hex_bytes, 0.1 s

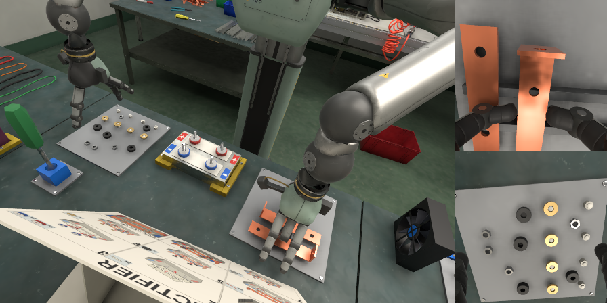R -308 429 540, 0 100 0, 43 0 90, 126, tips 0 -76 145, 23 103 129, 0 74 146, -23 102 129. L 199 498 258, 0 100 0, 43 0 90, 26, tips 0 23 129, 23 -102 129, 0 -21 131, -23 -103 129. Base. Camera 517, 9 72 69, 99 -12 0

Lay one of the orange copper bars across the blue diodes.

800800800800800800000800800800800800800800800800800800800800800800800800800DAA800800800800800800800800800800800800800800800
